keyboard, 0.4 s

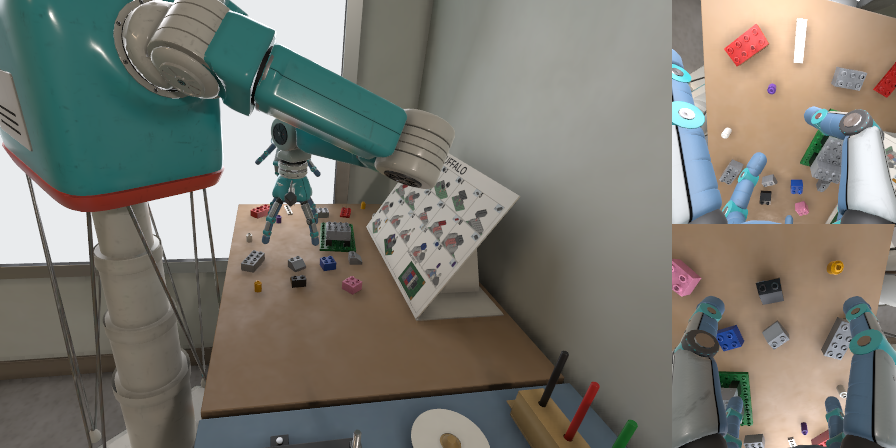R -75 367 749, -1 100 1, -75 -1 66, 126, tips 0 -73 123, 72 0 123, 0 72 123, -72 0 123. L -118 320 1013, 0 100 0, 41 0 91, 53, tips 0 33 123, 97 0 108, 0 -34 123, -96 0 109. Base. Camera 478, 3 42 91, 100 -6 0

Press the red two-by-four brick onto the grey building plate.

L> a56 f45 w35 e8
